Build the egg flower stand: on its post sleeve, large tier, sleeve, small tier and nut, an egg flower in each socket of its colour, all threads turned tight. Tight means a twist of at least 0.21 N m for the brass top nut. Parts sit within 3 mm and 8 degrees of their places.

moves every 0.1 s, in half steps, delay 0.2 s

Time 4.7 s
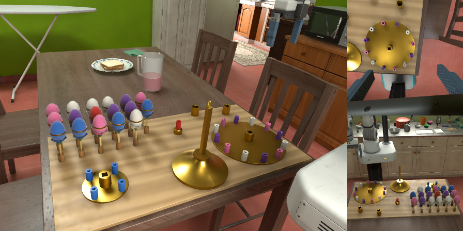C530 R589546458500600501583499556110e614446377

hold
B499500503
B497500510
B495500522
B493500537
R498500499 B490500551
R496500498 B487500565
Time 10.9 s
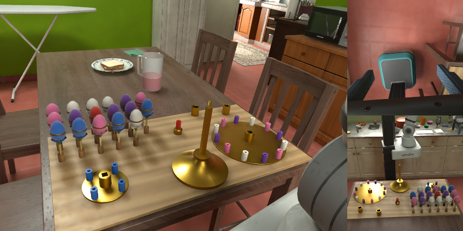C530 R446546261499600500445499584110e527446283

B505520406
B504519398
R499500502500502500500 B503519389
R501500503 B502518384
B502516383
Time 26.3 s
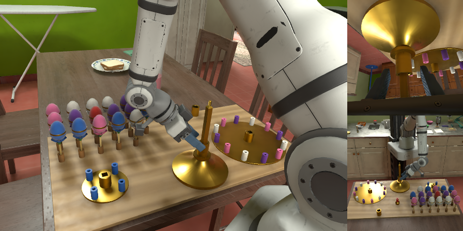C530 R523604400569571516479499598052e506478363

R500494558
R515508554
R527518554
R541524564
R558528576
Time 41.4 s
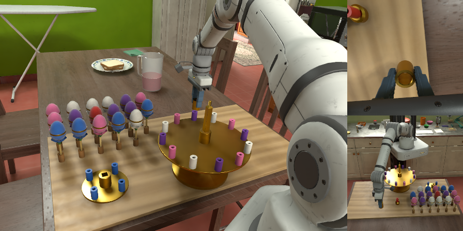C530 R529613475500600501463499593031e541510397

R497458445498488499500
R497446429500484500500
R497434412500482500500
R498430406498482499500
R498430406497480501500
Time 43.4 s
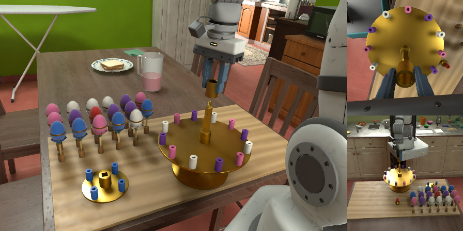C530 R529564400500600500424499565031e547446330

R500502500
R500514500501500498500
R497524501
R497532501
R499532502
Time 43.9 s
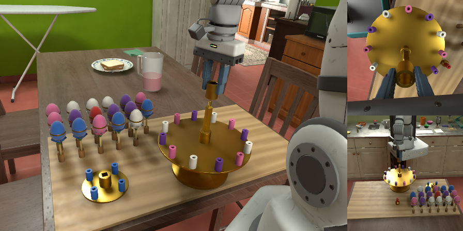C530 R529566400500600501424500565031e546447330

R500532500
R500536500
R500550500
R500564500
R500570500
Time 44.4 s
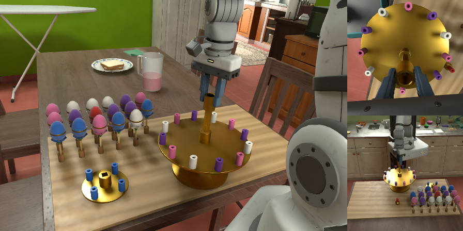C530 R528575400500600501424500565031e545449336

R500564500
R501548498
R501530498500500500521
R500514500
hold
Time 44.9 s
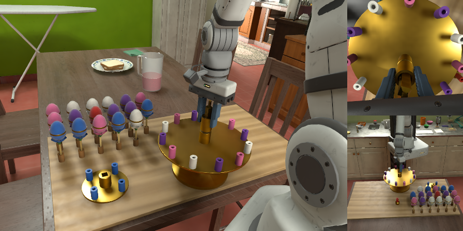C530 R529591400500600501424500565031e542454348

hold
hold
hold
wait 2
R500476500
R496452498500498500500
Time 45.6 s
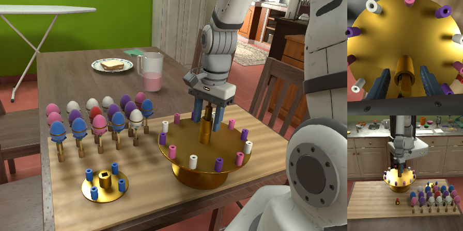C530 R528592400500600501424500565052e541455350

R485430489500494500500
R472430480500490500500
R462456476500488500500
R459488474500486500500
R443516470500482500500
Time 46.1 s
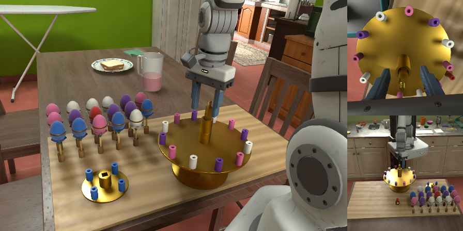C530 R525578398500600501421500561052e543450340

R426528465500478500500
R408538462500474500500
R400544465499472502500
R394548467499472502500
R394548469499472502500
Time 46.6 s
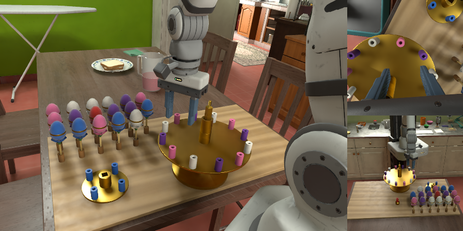C530 R507584389501600501411500546052e535451338

R393548471500470500500
R394550474499470502500
R396556475499470502500
R401562477499472502500
R413576481499476502500
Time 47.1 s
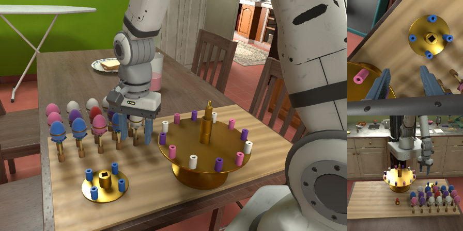C530 R480596382500600501402500522052e517459343

R433584485499482502500
R460576492
R482554497502496501500
R496528500
R498510499
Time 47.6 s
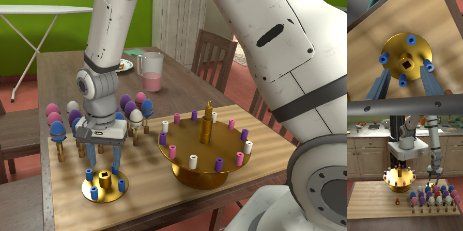C530 R463615378500600500400500506052e498473349

hold
hold
R500518500497500501500
R500536500
R500546500
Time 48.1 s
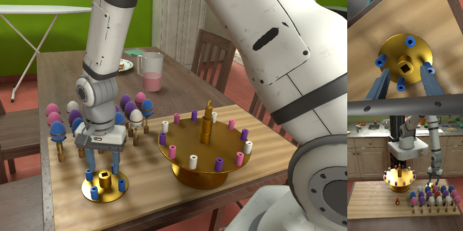C530 R462617378500600501400500506052e496476350

R500542500
R501526498
R500510500
hold
R502498501500500500460
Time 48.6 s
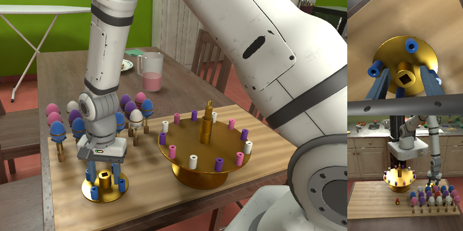C530 R462627378499600500400499506052e492482354

R502500501500500500460
R500500500500500500460
R500500500500500500460
R500498500500500500461
hold
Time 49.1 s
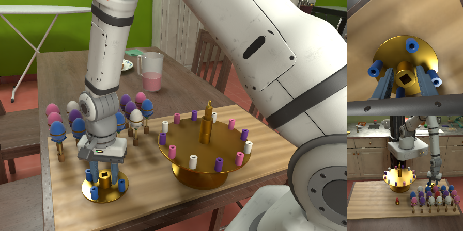C530 R462627378499600500400499506035e492482354

hold
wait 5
R501476498
R502452501
R502422501
R506402500
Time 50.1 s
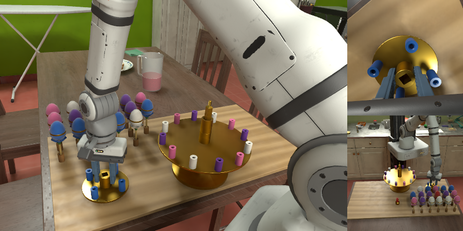C530 R462626378499600500400499506031e492481354

R509388504
R515386506
R522390509
R530392510
R541396515
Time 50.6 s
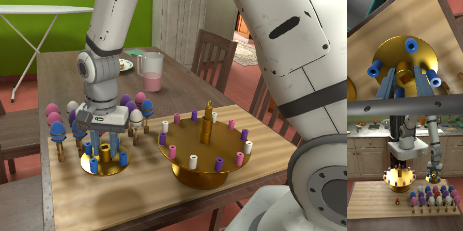C530 R464601378499600500400499506031e505466344

R553404519
R566418525
R571434527
R564456524
R552472521
